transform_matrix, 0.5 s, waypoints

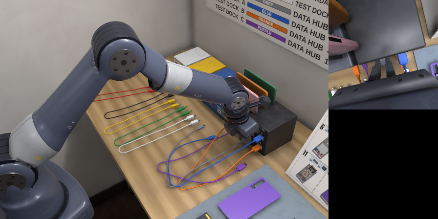R 611 -303 38, 28 -9 -96, -33 -94 0, 16. Camera -18 -600 771, 53 54 -66, 65 -75 -9
matrix: 0.903 -0.329 0.275 0.611 -0.315 -0.944 -0.092 -0.303 0.290 -0.004 -0.957 0.038; gripper: 0.016

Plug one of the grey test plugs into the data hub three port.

matrix: 0.901 -0.327 0.284 0.619 -0.310 -0.945 -0.102 -0.306 0.302 0.004 -0.953 0.038; gripper: 0.000
